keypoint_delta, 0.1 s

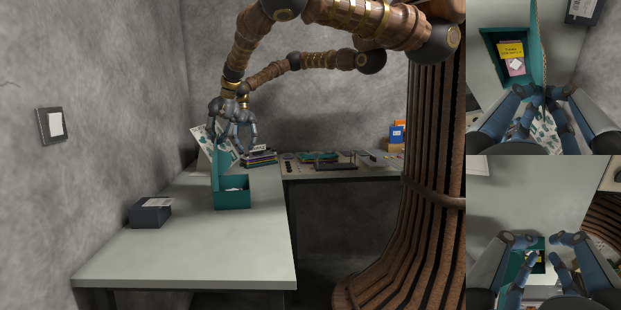R 42 261 1374, -1 96 -26, 67 -19 -72, 39, tips 0 -29 179, 29 0 179, 0 29 179, -30 0 179. L -79 180 1149, -32 92 21, -74 -10 -66, 3, tips 0 11 177, 11 -1 177, 0 -11 177, -11 1 177. Base. Camera 1236, -2 21 98, 100 8 0

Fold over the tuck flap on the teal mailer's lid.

R499500500498502503504500496t500500500i500500500m500501500r500499500 L529517498463479506456483500t500479485i469502478m499531477r531498476 B500500500
